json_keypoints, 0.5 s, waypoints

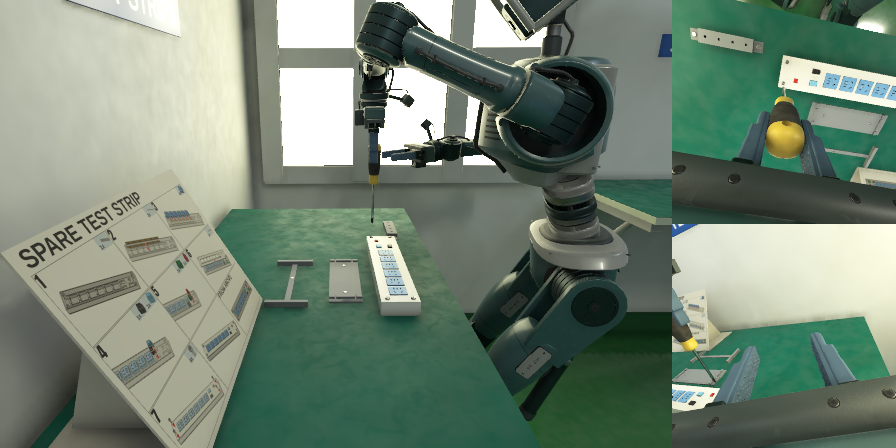R 394 -258 206, 84 55 -6, 55 -84 -2, 58. L 400 -3 239, -1 -1 -100, -22 98 0, 32. Base. Camera 208 1062 402, 25 -92 -30, -97 -26 0
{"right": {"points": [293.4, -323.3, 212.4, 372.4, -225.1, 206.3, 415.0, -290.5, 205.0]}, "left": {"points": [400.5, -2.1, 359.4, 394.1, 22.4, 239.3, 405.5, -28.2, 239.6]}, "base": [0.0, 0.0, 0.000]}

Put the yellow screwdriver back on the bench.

{"right": {"points": [317.8, -237.7, 215.6, 347.5, -115.2, 209.8, 414.0, -156.2, 208.9]}, "left": {"points": [401.9, -0.8, 360.0, 392.7, 4.3, 240.0, 409.2, -7.2, 239.9]}}
